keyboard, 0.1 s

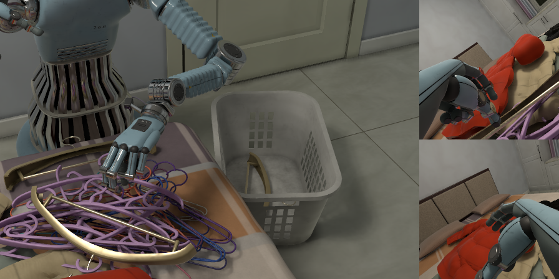R -382 659 1164, 80 45 -40, -43 -3 -90, 108, tips 16 23 126, 25 155 127, 7 155 127, -11 156 122, -28 156 103. L -186 966 1094, -13 93 -35, 37 37 85, 30, tips 16 -66 127, 25 -112 127, 7 -112 127, -9 -63 71, -21 -61 63. Camera 1606, 1 61 79, 100 -1 0

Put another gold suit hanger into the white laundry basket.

L> a1
